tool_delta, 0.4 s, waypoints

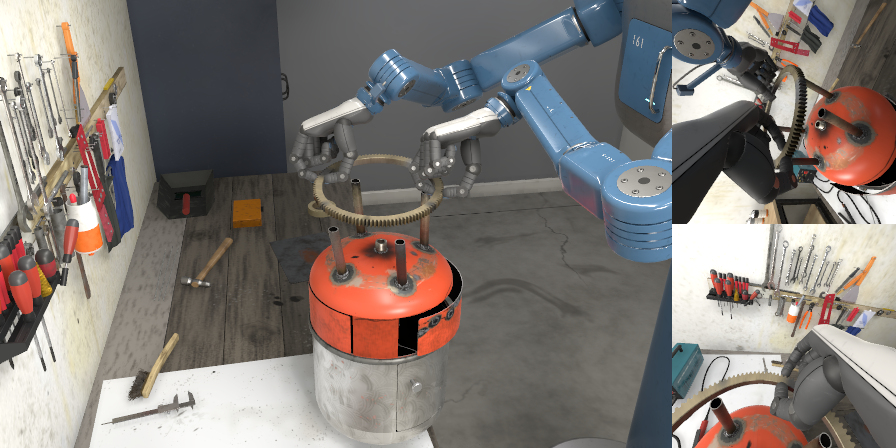R -52 592 1284, -16 93 -35, -96 -5 29, 5, tips 25 45 155, 26 80 157, 9 64 89, -15 61 79, -31 59 73. L 190 592 1204, -24 88 -42, 95 13 -27, 3, tips 26 -49 154, 28 -83 157, 9 -64 89, -14 -61 79, -31 -59 72. Camera 1218, -1 47 88, 100 3 0

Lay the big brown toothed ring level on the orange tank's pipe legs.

R501498500500500500495t502520491i504483489m500499501r500501500l501500500 L499501498500500500497t502482491i500517490m500500500r500500500l501501501
